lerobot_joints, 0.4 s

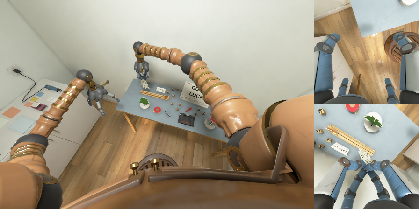R joints 9 79 -93 51 83 -81 -5, 856 -27 244, 0 -1 -100, 67 74 0, 14, tips 0 -18 176, 8 0 171, 0 15 175, -11 0 172. L joints 59 55 -82 101 56 -103 126, 661 324 214, 0 0 -100, 0 -100 0, 195, tips 0 110 179, 110 0 179, 0 -110 179, -110 0 179. Torso joints 527. Camera 108 -11 938, 52 -10 -84, -19 -98 0
{"right_j1.pos": 9.4, "right_j2.pos": 79.3, "right_j3.pos": -93.0, "right_j4.pos": 51.1, "right_j5.pos": 82.9, "right_j6.pos": -80.8, "right_j7.pos": -5.1, "right_grip.pos": 7, "right_thumb_x.pos": 0.0, "right_thumb_y.pos": -18.4, "right_thumb_z.pos": 175.6, "right_index_x.pos": 8.1, "right_index_y.pos": -0.3, "right_index_z.pos": 170.8, "right_middle_x.pos": 0.3, "right_middle_y.pos": 15.0, "right_middle_z.pos": 174.6, "right_ring_x.pos": -11.1, "right_ring_y.pos": 0.4, "right_ring_z.pos": 171.8, "left_j1.pos": 58.9, "left_j2.pos": 54.8, "left_j3.pos": -82.4, "left_j4.pos": 101.4, "left_j5.pos": 56.0, "left_j6.pos": -102.7, "left_j7.pos": 126.2, "left_grip.pos": 100, "left_thumb_x.pos": 0.0, "left_thumb_y.pos": 109.7, "left_thumb_z.pos": 178.8, "left_index_x.pos": 109.8, "left_index_y.pos": 0.0, "left_index_z.pos": 178.8, "left_middle_x.pos": 0.0, "left_middle_y.pos": -109.8, "left_middle_z.pos": 178.8, "left_ring_x.pos": -109.8, "left_ring_y.pos": 0.0, "left_ring_z.pos": 178.8, "t1.pos": 527.3}

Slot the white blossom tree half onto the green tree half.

{"right_j1.pos": 13.0, "right_j2.pos": 81.7, "right_j3.pos": -93.5, "right_j4.pos": 60.9, "right_j5.pos": 84.1, "right_j6.pos": -83.2, "right_j7.pos": 17.2, "right_grip.pos": 0, "right_thumb_x.pos": 0.0, "right_thumb_y.pos": -11.2, "right_thumb_z.pos": 171.1, "right_index_x.pos": 4.4, "right_index_y.pos": 0.4, "right_index_z.pos": 168.7, "right_middle_x.pos": 0.1, "right_middle_y.pos": 3.5, "right_middle_z.pos": 168.1, "right_ring_x.pos": -7.1, "right_ring_y.pos": -0.6, "right_ring_z.pos": 169.8, "left_j1.pos": 58.8, "left_j2.pos": 54.9, "left_j3.pos": -82.2, "left_j4.pos": 101.6, "left_j5.pos": 56.1, "left_j6.pos": -102.8, "left_j7.pos": 126.3, "left_grip.pos": 100, "left_thumb_x.pos": 0.0, "left_thumb_y.pos": 109.7, "left_thumb_z.pos": 178.8, "left_index_x.pos": 109.8, "left_index_y.pos": 0.0, "left_index_z.pos": 178.8, "left_middle_x.pos": 0.0, "left_middle_y.pos": -109.8, "left_middle_z.pos": 178.8, "left_ring_x.pos": -109.8, "left_ring_y.pos": 0.0, "left_ring_z.pos": 178.8, "t1.pos": 525.3}
